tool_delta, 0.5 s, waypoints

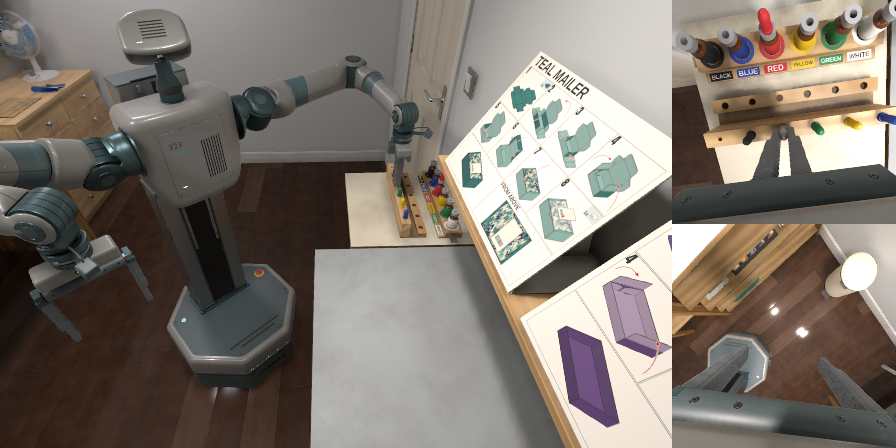R -456 620 429, 0 100 0, -73 0 -68, 128. L 223 767 1107, 0 100 0, 3 0 -100, 14. Base. Camera 856, 0 66 75, 100 0 0

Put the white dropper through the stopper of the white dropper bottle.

R500500500500500500500 L503503433500500500498 B500500500
